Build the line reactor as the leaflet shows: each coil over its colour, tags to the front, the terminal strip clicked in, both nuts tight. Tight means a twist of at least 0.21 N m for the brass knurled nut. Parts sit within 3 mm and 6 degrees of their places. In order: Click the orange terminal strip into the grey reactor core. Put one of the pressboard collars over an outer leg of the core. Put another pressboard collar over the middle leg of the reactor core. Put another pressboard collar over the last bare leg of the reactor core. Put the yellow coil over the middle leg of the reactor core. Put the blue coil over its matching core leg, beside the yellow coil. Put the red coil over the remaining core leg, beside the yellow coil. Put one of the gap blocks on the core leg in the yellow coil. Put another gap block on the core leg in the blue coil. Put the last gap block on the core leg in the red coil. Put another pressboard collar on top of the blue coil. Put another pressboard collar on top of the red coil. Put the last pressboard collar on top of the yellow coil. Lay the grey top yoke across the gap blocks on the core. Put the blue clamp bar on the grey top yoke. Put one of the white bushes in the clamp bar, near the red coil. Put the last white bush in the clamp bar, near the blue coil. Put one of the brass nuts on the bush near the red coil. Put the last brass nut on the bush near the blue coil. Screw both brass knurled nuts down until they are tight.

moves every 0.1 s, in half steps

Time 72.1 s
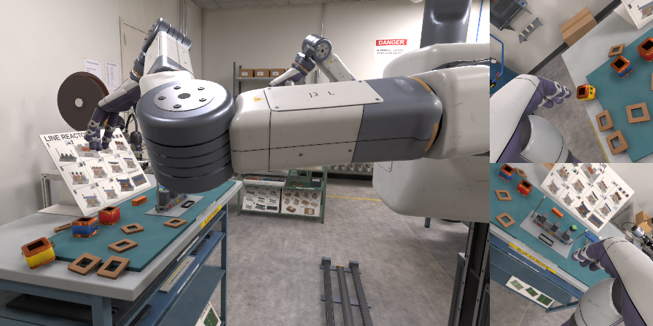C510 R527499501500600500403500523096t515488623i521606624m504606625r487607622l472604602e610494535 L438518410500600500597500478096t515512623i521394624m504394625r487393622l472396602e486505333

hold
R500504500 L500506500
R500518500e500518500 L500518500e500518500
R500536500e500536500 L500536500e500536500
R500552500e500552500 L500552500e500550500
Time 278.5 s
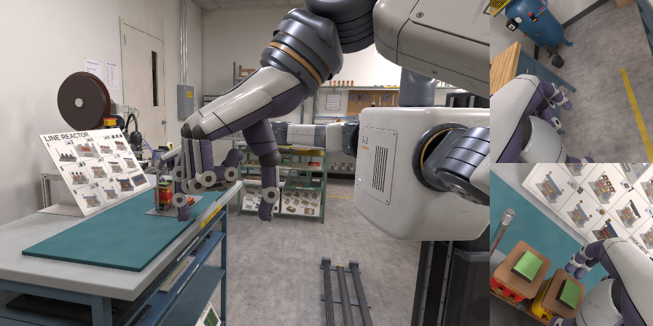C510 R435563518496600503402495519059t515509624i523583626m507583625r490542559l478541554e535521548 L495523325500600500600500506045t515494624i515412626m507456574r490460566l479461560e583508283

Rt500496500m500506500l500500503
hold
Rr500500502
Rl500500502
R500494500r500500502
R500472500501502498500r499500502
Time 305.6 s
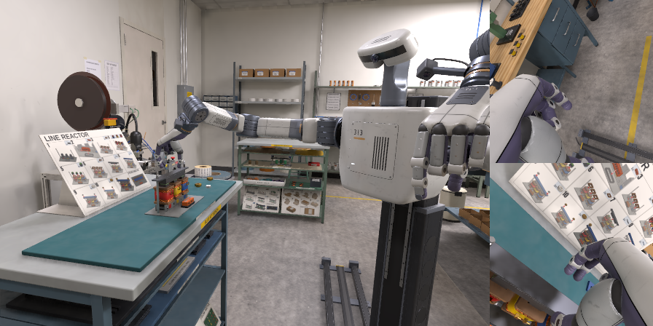C510 R433546520504598518402501521049t515515624i523579625m506579626r490540566l478539560e503516573 L567523353500600500587500550045t515494624i515412626m507456574r490460566l479461560e664507355

R432494587497500500500
R428526594
R431544599496500502500
R443548601
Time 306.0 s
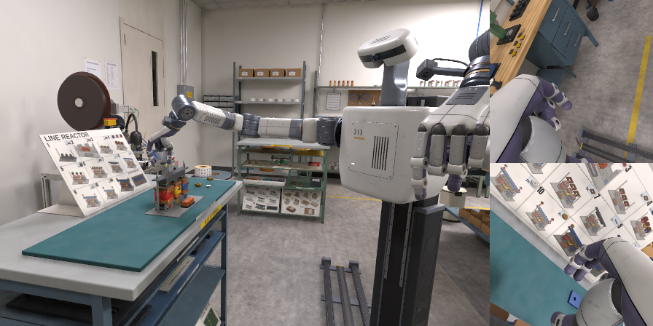C510 R420548537505599516402501521049t515515624i523579625m506579626r490540566l478539560e505517576 L567523353500600500587500550045t515494624i515412626m507456574r490460566l479461560e664507355

R456550608497500503500
R469550611
R483550613497500503500
R497550615
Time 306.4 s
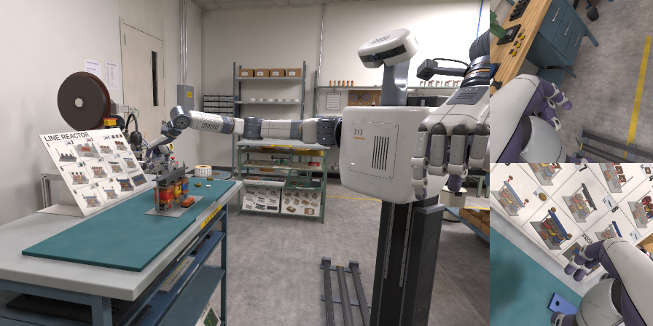C510 R413558557504599514402501521049t515515624i523579625m506579626r490540566l478539560e509520582 L567523353500600500587500550045t515494624i515412626m507456574r490460566l479461560e664507355

R510548616497500503500
R519548615
R521548612496500502500
R520548595
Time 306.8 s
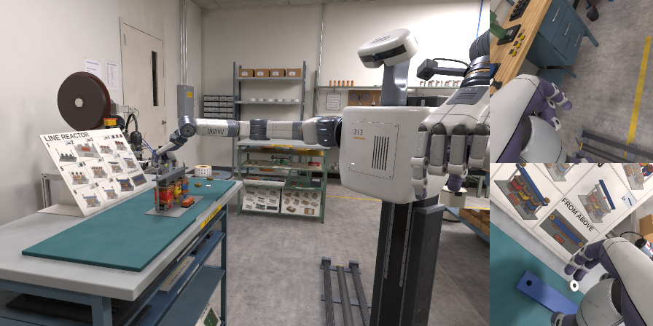C510 R415567579503599513402500521049t515515624i523579625m506579626r490540566l478539560e518521592 L567523353500600500587500550045t515494624i515412626m507456574r490460566l479461560e664507355

R516546573
R510534543
R504518520
hold
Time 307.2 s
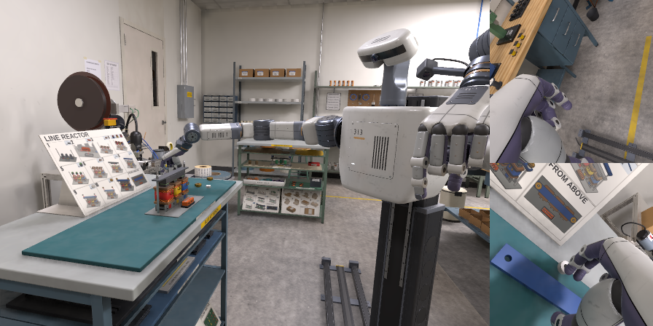C510 R417574590503599512402500521049t515515624i523579625m506579626r490540566l478539560e521521595 L567523353500600500587500550045t515494624i515412626m507456574r490460566l479461560e664507355

R500500500500502500500
hold
hold
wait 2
R498502499
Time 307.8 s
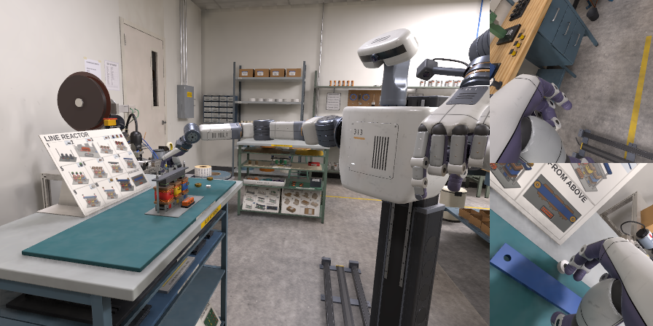C510 R417574590503599512402500522049t515515624i523579625m506579626r490540566l478539560e521521595 L567523353500600500587500550045t515494624i515412626m507456574r490460566l479461560e664507355

R497502500
hold
hold
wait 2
Rt500497501i500504501m500495498
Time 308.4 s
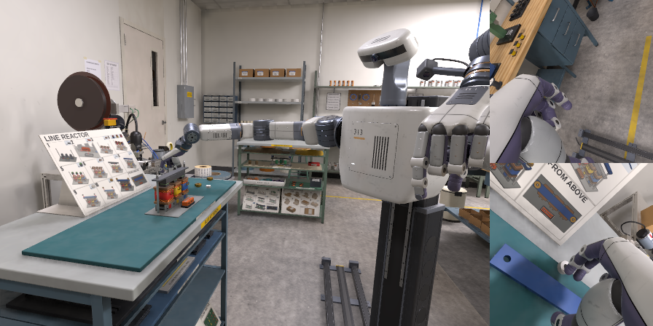C510 R417574590503599512402500522049t515515624i523579625m506579626r490540566l478539560e521521595 L567523353500600500587500550045t515494624i515412626m507456574r490460566l479461560e664507355

Rt500489501i498513501m499479487
Rt500480500i495518500m499467468
Rt500478498i494520498m500474459
Rt500484497i494514497m501488469
